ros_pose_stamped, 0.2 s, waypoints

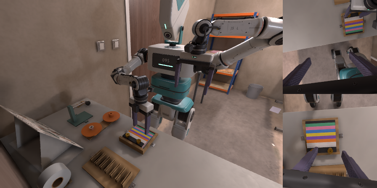R 475 46 133, 1 1 -100, 17 99 1, 80. L 304 216 349, 0 0 -100, 0 -100 0, 128. Base. Camera 904 367 623, -71 -52 -47, -59 80 0
right_pose: {position: {x: 0.4754, y: 0.0457, z: 0.1327}, orientation: {x: 0.086, y: 0.996, z: 0.003, w: 0.004}}
right_gripper: {position: 0.0798}
left_pose: {position: {x: 0.3042, y: 0.2161, z: 0.3494}, orientation: {x: 1.000, y: 0.001, z: 0.000, w: 0.000}}
left_gripper: {position: 0.1280}
base: {forward: 0.0000, left: 0.0000, turn_left: 0.000}

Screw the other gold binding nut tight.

right_pose: {position: {x: 0.4606, y: 0.0439, z: 0.1623}, orientation: {x: -0.084, y: 0.996, z: 0.000, w: -0.001}}
left_pose: {position: {x: 0.3042, y: 0.2161, z: 0.3496}, orientation: {x: 1.000, y: 0.001, z: 0.000, w: 0.000}}
base: {forward: -0.0002, left: 0.0000, turn_left: 0.000}
